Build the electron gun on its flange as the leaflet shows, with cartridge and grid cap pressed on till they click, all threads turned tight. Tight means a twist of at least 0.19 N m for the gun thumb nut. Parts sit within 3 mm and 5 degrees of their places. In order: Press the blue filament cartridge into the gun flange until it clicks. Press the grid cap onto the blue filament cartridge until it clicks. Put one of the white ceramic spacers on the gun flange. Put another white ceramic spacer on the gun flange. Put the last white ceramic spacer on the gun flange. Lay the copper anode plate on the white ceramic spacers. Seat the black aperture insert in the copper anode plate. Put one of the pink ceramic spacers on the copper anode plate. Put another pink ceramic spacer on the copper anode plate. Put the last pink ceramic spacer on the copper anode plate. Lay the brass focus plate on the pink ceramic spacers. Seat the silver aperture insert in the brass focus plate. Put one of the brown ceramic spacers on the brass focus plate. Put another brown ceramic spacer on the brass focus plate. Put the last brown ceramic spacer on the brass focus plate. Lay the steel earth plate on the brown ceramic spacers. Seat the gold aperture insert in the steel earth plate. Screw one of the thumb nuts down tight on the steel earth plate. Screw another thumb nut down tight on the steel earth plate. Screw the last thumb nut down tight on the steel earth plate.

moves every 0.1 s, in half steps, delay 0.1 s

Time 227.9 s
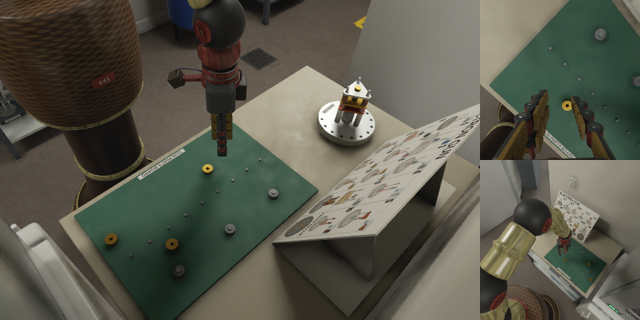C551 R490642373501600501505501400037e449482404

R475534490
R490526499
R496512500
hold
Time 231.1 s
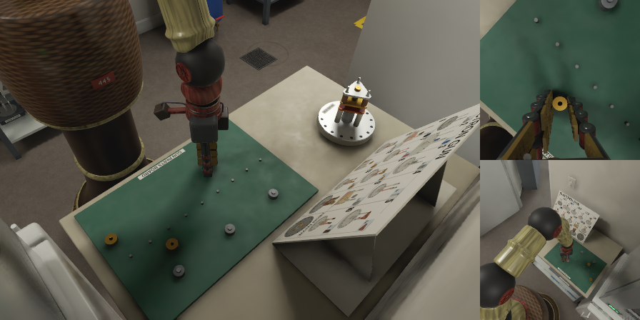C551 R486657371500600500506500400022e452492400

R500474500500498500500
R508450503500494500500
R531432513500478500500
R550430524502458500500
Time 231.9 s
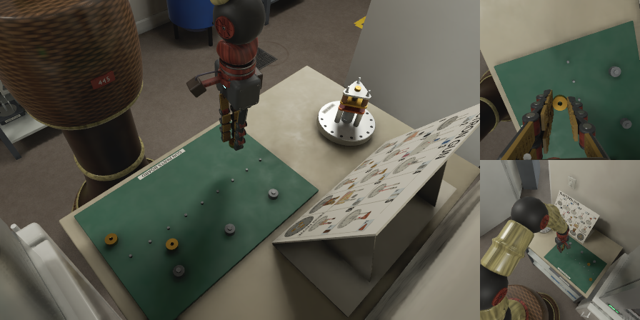C551 R506638379499600500559500419022e456482411

R579470535500426498500
R581470535502426498500
R581470533502426498500
R583472533502426498500
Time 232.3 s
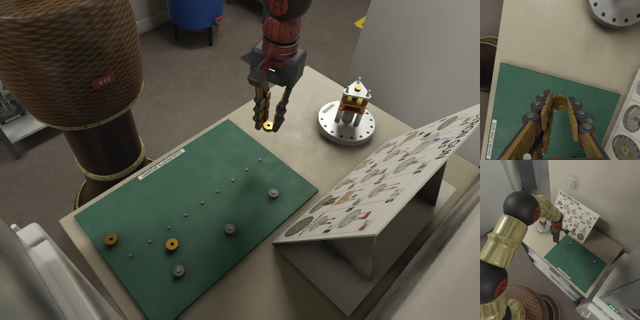C551 R522633386499600500591500458022e461483416

R583472533502424498500
R583470533500424498500
R581470535500426498500
R581470535502426498500
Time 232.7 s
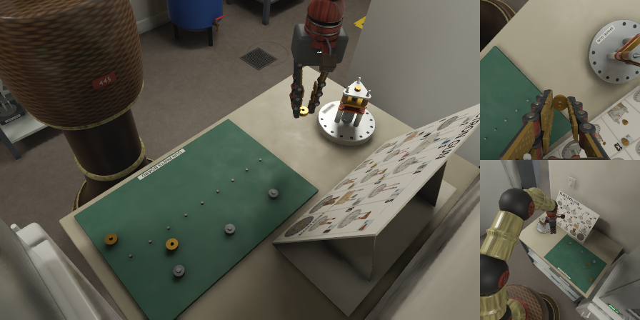C551 R543627394499600500598501520022e470487423

R581470533502426498500
R583470533502426498500
R583472533500426498500
R581472535500428498500
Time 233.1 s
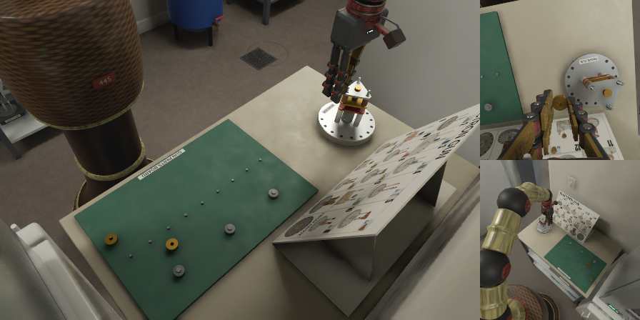C551 R562621402499600500572500569022e478493427

R573472532500442498500
R565476528502458498500
R548496520502474498500
R529516513500488498500
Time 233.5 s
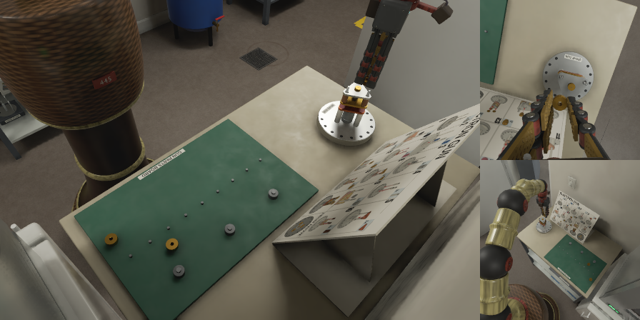C551 R576618408499600500546500589022e483499430

R513526507500496498500
R504520502
R496508500
hold
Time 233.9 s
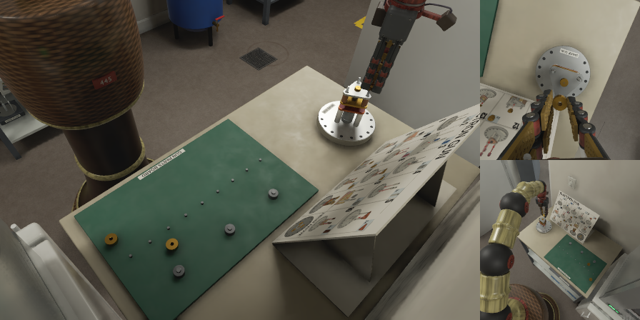C551 R579623409500600500543500590022e487505431

hold
hold
hold
hold
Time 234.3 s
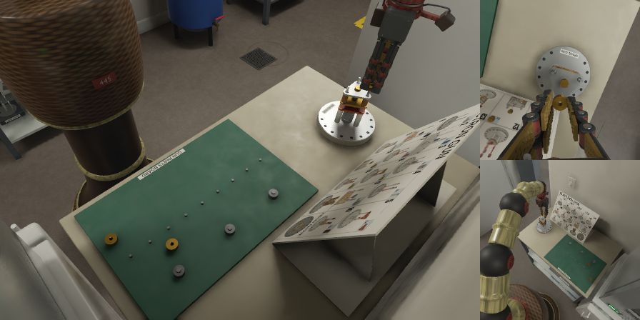C551 R579623409500600500543500590022e487505431

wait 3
R494496501
R494500501
R494502501
R496504500
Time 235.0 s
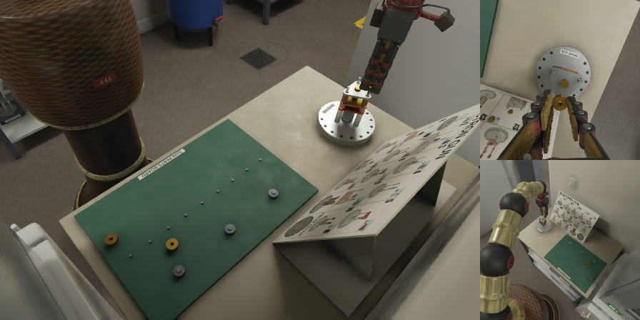C551 R579624409500600500543500590022e487505431

R496506500
R496506500
R496502500
hold
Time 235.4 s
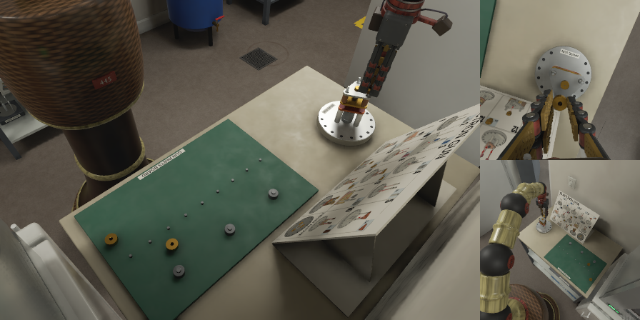C551 R579626409500600500543500590022e487506430

hold
hold
hold
R496502500
R496508500
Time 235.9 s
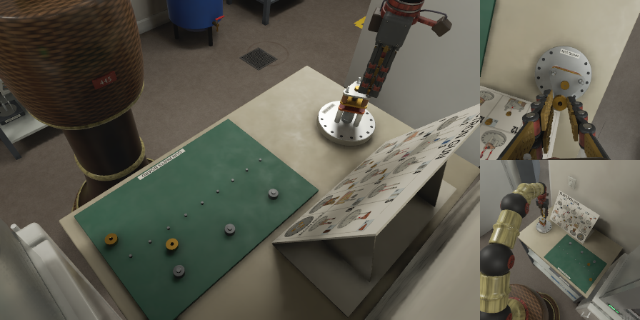C551 R579626409500600500543500590022e487507430

hold
hold
R494498501500546500500
R494498501500594500500
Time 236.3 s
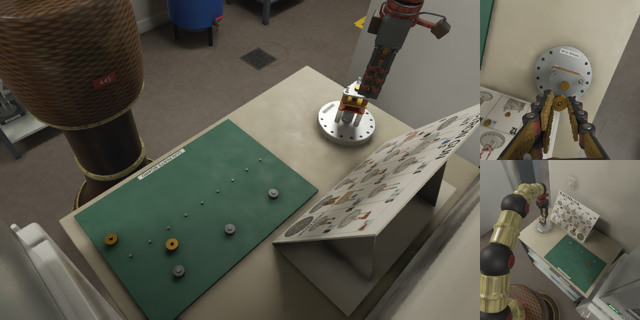C551 R579627409500600500546500589022e487507430

R494498501500612500500
R494498501500612502500
R494498499500610502500
R494498499498610500500
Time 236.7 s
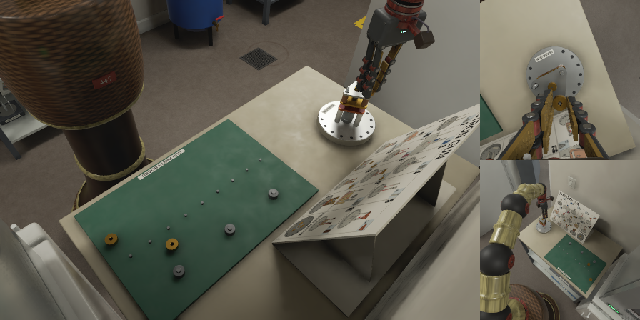C551 R579627409500600500599500516022e487507430

R494498499498612502500
R494498499500612502500
R494498499500610500500
R492498499500610502500
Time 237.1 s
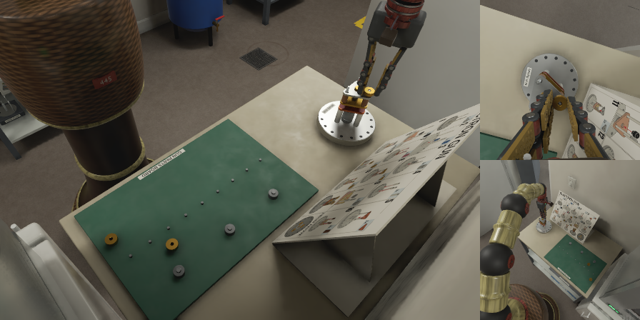C551 R579627409501600500578500437022e487507430

R492498501500612502500
R492498501500612502500
R492498501500610502500
R492498501500610502500
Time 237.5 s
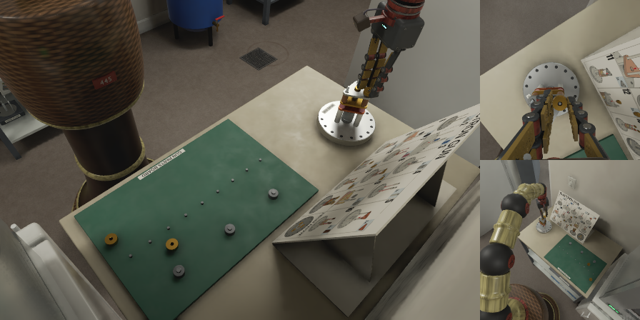C551 R579627409500600500516500401022e487507430

R492498501500612502500
R492498501500612502500
R492498501500612502500
R492498501500610500500
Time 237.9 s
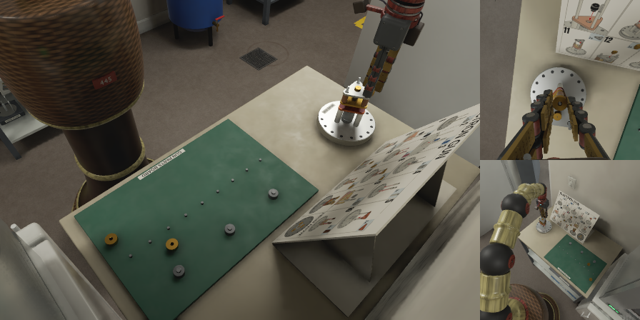C551 R579627409500600500429500429022e487507430

R492498503498610500500
R492498503500612502500
R492498503500612502500
R494498503500610502500
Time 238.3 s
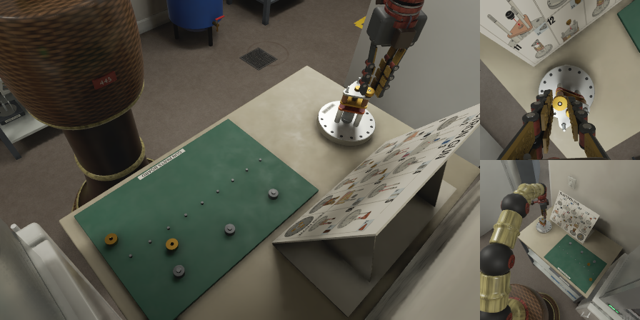C551 R579627409500600500400500505022e487507430

R494498503500610502500
R494498503500612500500
R494498503500612500500
R494496503500610502500
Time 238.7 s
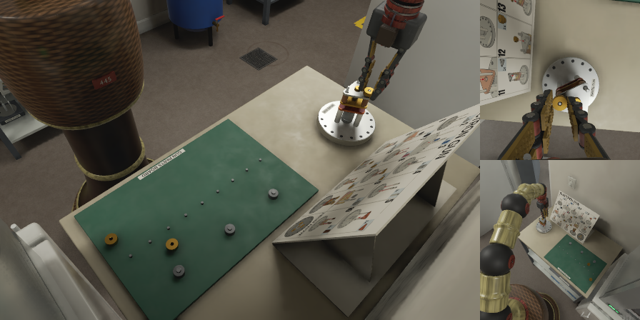C551 R579627409500600500437500578022e487507430

R494496503500610500500
R494496501500604500500
R496496500500566500500
hold
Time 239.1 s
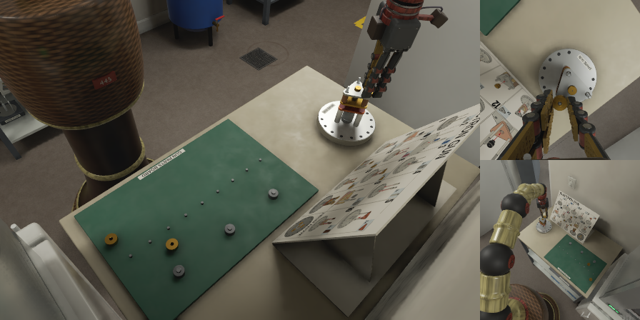C551 R579627409500600500501500600022e487507430

hold
hold
R496496500500500500510
R496496500500500500507
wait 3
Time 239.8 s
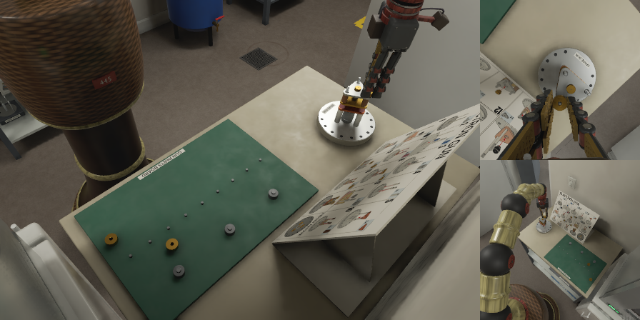C551 R579627409500600500502500600024e487507430

R496496500
R496494500500476500500
R498488500500432500500
R500488500500400500500
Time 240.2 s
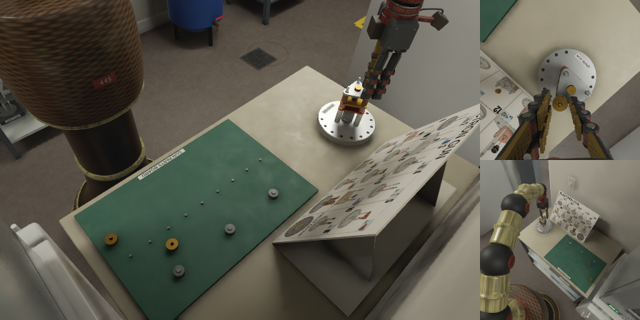C551 R579627409500600500495500600029e487507430

R498492500500390500500
R496496500500388500500
R496496500502388500500
R496496500502390500500
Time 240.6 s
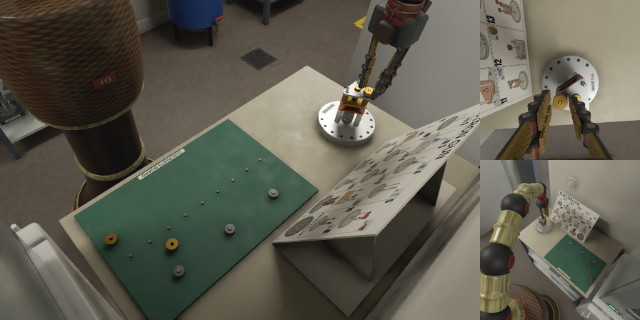C551 R579626409500600500426500567029e488507430

R496496500500390500500
R496494500500388500500
R496494500502388500500
R496496500502390500500
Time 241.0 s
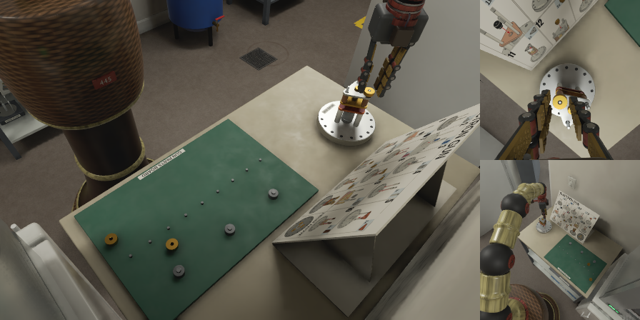C551 R579626409500600500401500490029e488507431

R496498500500390500500
R496496500500388498500
R496496500502388500500
R496494500500390500500
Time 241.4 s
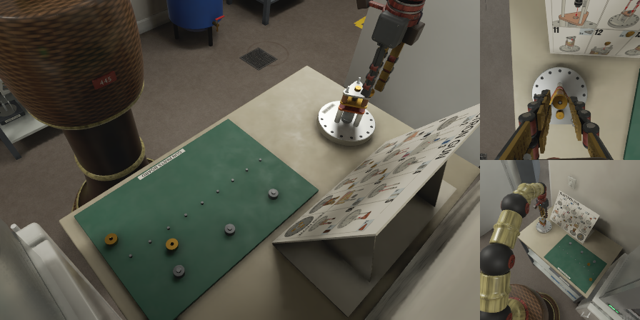C551 R579626409500600500450500413029e488507430

R496496500500390500500
R496496500500390500500
R496496500502390500500
R498496500502388500500
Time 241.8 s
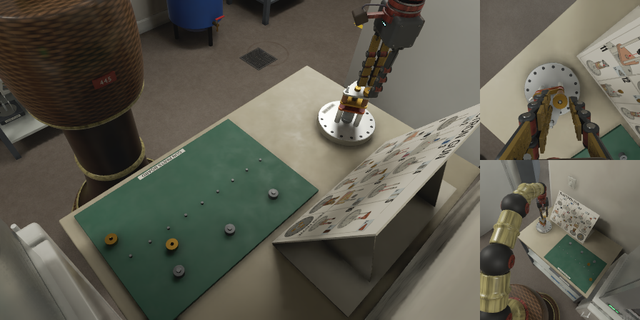C551 R579626409500600500520500402029e488507430

R496496500500388498500
R496496500500390498500
R496494500500390500500
R496494500500388500500
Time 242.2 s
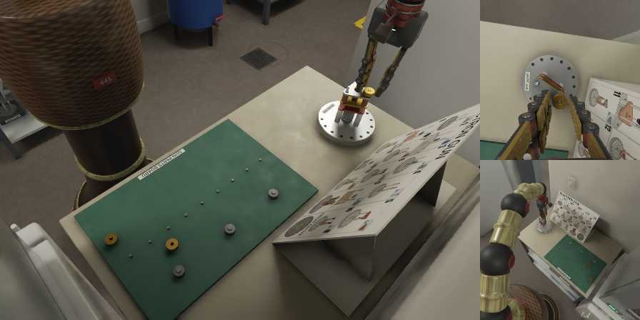C551 R579626409500600500591500459029e488507430

R496496500502388500500
R496498500502390500500
R496502500500390498500
R496502500500390498500
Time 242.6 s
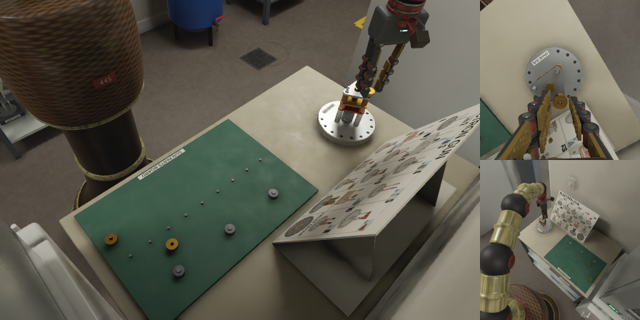C551 R579626409500600500592500540029e488507430

R496498500500388500500
R496494500500414500500
R496496500500458500500
hold
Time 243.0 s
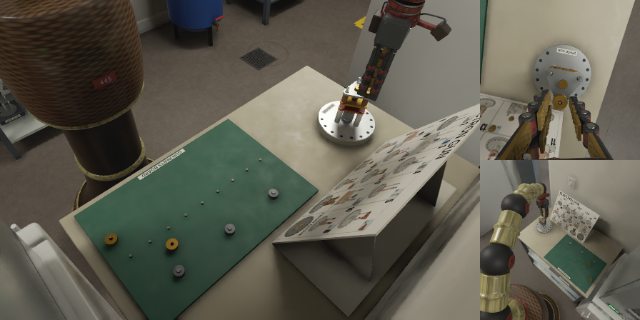C551 R579627409500600500545500590029e488507430

R496496500
hold
R496496500500502500491
hold
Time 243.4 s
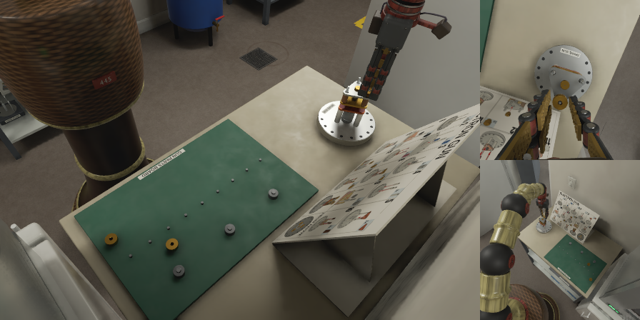C551 R579627409500600500544500590029e488508430

hold
hold
hold
hold
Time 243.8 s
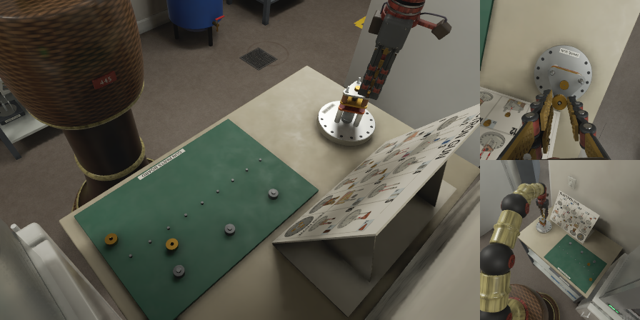C551 R579627409500600500544500590023e488508430

hold
R496494498500500500496
R496494498500524500500
R496494498500568500500
R496494498500600498500
R496494500498612500500
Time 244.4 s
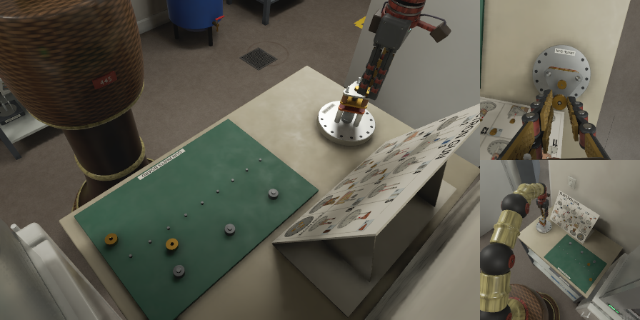C551 R579627409500600500570500571023e488507430

R496494500498612500500
R496494500500610500500
R494494501500610500500
R494496501500612500500
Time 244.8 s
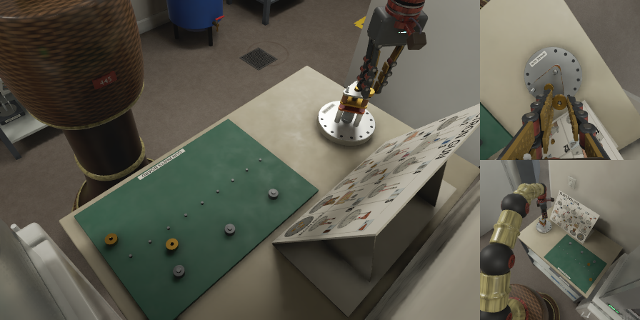C551 R579627409500600500600500495023e488507430

R496496500500612500500
R496494500500612500500
R496494500500610500500
R496494500500610500500
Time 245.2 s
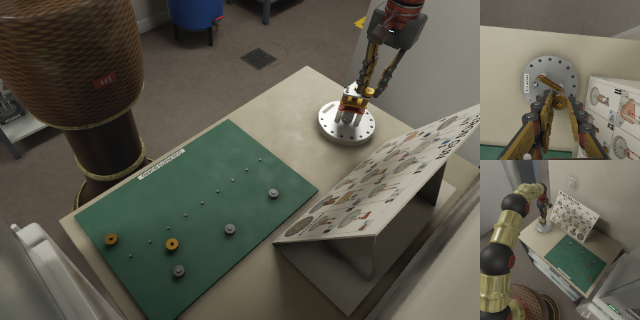C551 R579627409500600500563500422023e488507430

R496494502500612500500
R496496502500612500500
R496496502500610500500
R498494500500610500500
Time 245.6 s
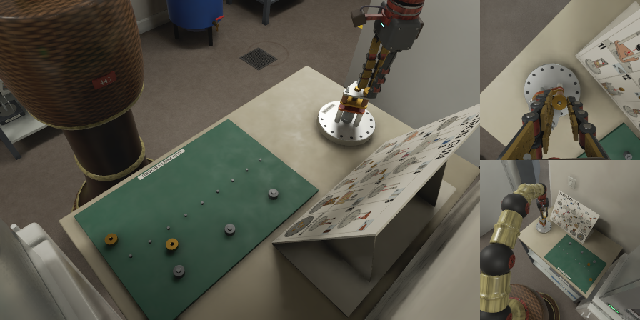C551 R579627409500600500484500401023e488507430

R498494500500612500500
R498494500500612500500
R498496500498610500500
R498496500498610500500
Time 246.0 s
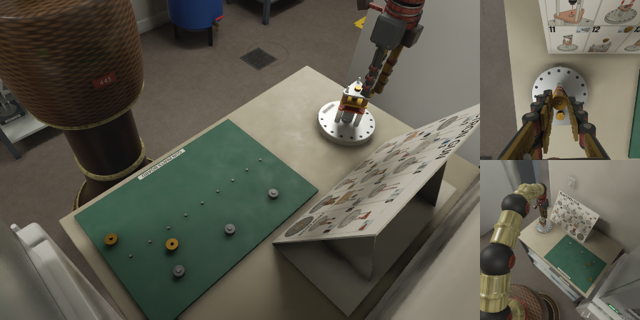C551 R579627409500600500416500445023e488508430

R498496500498612498500
R498494500500612498500
R498494500500610498500
R498494500500610498500
